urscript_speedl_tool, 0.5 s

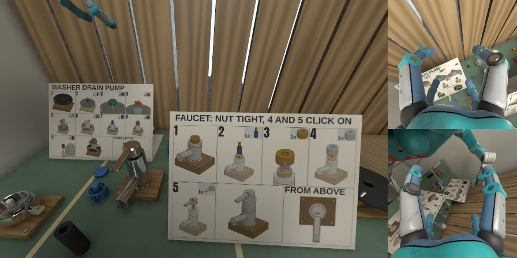R 180 -164 108, -90 43 7, -1 -18 98, 126, tips 0 -73 123, 72 0 123, 0 72 123, -72 0 123. L -197 -76 403, 21 55 81, 91 -41 4, 91, tips 0 55 124, 50 0 123, 0 -50 123, -50 0 123. Base. Camera 396, 0 52 85, 100 0 0

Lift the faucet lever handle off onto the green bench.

speedl(in_tool([0.000, 0.000, 0.000, 0.00, 0.00, 0.00]), a=5) # right
rq_move(0) # right
set_thumb([0.000, 0.000, 0.000]) # right
set_index([0.000, 0.000, 0.000]) # right
set_middle([0.000, 0.000, 0.000]) # right
set_ring([0.000, 0.000, 0.000]) # right
speedl(in_tool([-0.223, -0.080, 0.053, 0.34, -0.41, -0.53]), a=5) # left
rq_move(120) # left
set_thumb([0.000, -0.023, 0.000]) # left
set_index([-0.012, 0.000, 0.000]) # left
set_middle([0.000, 0.012, 0.000]) # left
set_ring([0.012, 0.000, 0.000]) # left
set_base([0.000, 0.000, 0.000])
